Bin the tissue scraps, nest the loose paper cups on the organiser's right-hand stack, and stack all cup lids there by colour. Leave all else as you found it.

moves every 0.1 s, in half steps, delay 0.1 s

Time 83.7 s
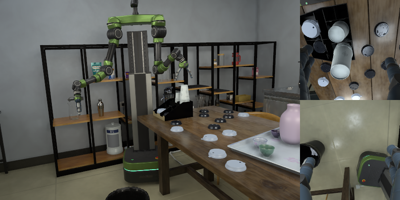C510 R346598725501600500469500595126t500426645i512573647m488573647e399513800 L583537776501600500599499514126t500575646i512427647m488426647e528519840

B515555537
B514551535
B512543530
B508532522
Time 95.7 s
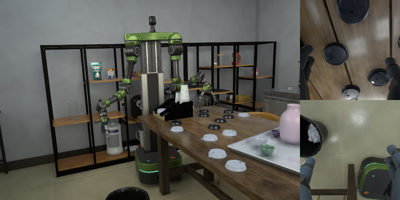C510 R401643700500600500455500589126t500426645i512573647m488573647e440558783 L631594767499600499600501507126t500575646i512427647m488426647e569565832

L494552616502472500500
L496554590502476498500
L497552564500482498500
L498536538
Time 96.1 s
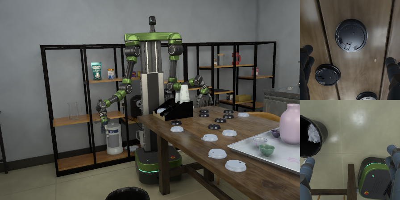C510 R401642701500600500455500589126t500426645i512573647m488573647e440558783 L630603785500600500597500522126t500575646i512427647m488426647e559564845

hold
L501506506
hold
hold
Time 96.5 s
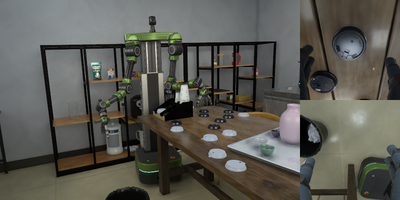C510 R401643700500600500455500589126t500426645i512573647m488573647e440558783 L630606789500600500597500525126t500575646i512427646m488426647e556563848

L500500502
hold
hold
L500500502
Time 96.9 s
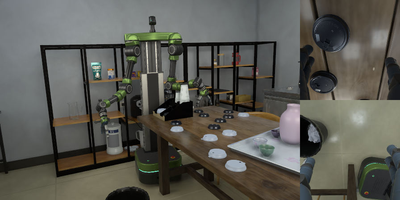C510 R401643700500600500455500589126t500426645i512573647m488573647e440558783 L630606789500600500597500525126t500575646i512427646m488426647e556563848

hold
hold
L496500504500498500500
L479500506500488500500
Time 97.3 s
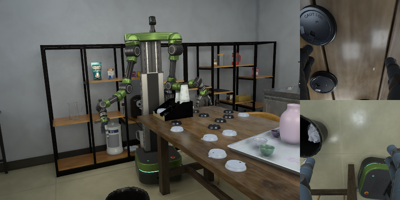C510 R401643700500600500455500589126t500426645i512573647m488573647e440558783 L630606788500600500597500525126t500575646i512427647m488426647e556563848

L459500510500478500500
L440500512500468500500
L432500515500464500500
L430500515500462502500
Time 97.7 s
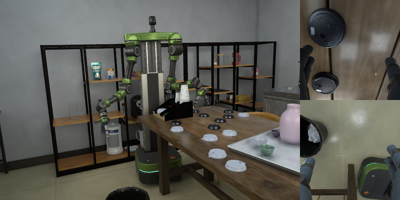C510 R401643700500600500455500589126t500426645i512573647m488573647e440558783 L623606790501600500593499538126t500575646i512427646m488426647e555562851

L430500515500462502500
L438500514500464502500
L446500512500468502500
L465500508
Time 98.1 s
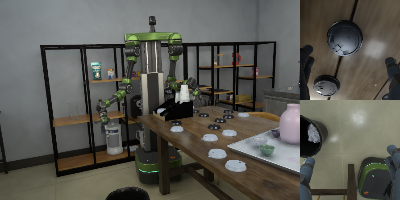C510 R401643700500600500455500589126t500426645i512573647m488573647e440558783 L611607792501600500582500557126t500575646i512427646m488426647e555561857

hold
hold
hold
hold
L500530502t500496500i500504500m500504500
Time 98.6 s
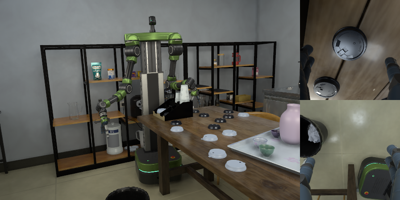C510 R401643700500600500455500589126t500426645i512573647m488573647e440558783 L608607793500600500579500562126t500575646i512427646m488426647e556560859

L500560500t500488500i500512500m500512500
L500576500i500512500
L500570500t500490499i500511499m500510499
L500548502t500490500i500511500m500510500
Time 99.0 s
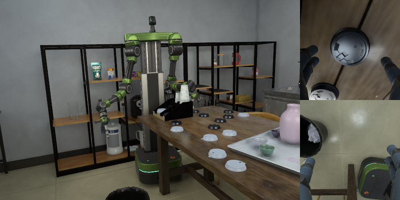C510 R401643700500600500455500589126t500426645i512573647m488573647e440558783 L608614792500600500579500562111t500565646i512437647m488437647e556560859

L500526502t500489500i500512500m500511500
Lt500488500i500513500m500511500
L502502502500498500500t500489500i500512500m500511500
Lt500489500i500511500m500511500
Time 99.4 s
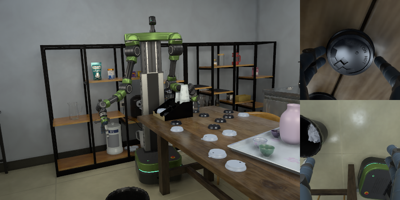C510 R401643700500600500455500589126t500426645i512573647m488573647e440558783 L607620792500600500579500562082t500551646i512453647m488451647e556560859

Lt500499500i500501500m500499500
Lt500496500i500504500m500500499
Lt500492500i500507500m500503500
L500486500t500491500i500508500m500506500
L500458500t500490500i500510500m500507500
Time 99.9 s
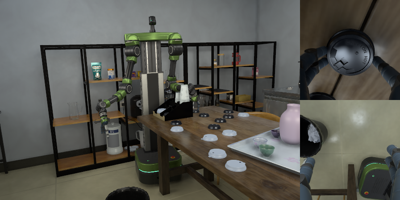C510 R401643700500600500455500589126t500426645i512573647m488573647e440558783 L608620792500600500578500563079t500549646i512453647m488453646e556560859

L499424490500504500500
L501398476498508500500
L507388454496514496500
L515388435491520491500
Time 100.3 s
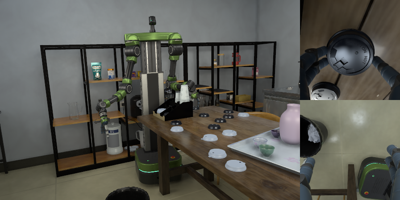C510 R401643700500600500455500589126t500426645i512573647m488573647e440558783 L607610791500600500579500561077t500548646i512454647m488454647e557561858

L522392422489526489500
L527394416488530485500
L529392417490530483500
L529390419490528481500
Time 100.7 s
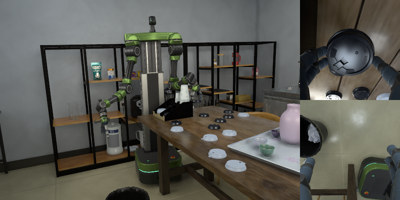C510 R401643700500600500455500589126t500426645i512573647m488573647e440558783 L611591778506600494587498550077t500548646i512454647m488454647e563563849

L528386423492528481500
L528384427494526479500
L527380433496524477500
L527378438499522476500
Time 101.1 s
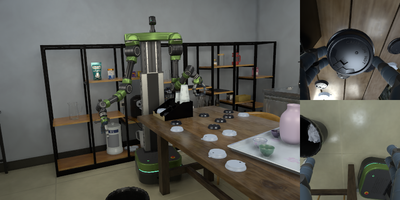C510 R401643700500600500455500589126t500426645i512573647m488573647e440558783 L616572764515598488593490535077t500548646i512454647m488454647e568565835

L526374442501520476500
L524372446503516476500
L519370450504514478500
L513370449506514479500
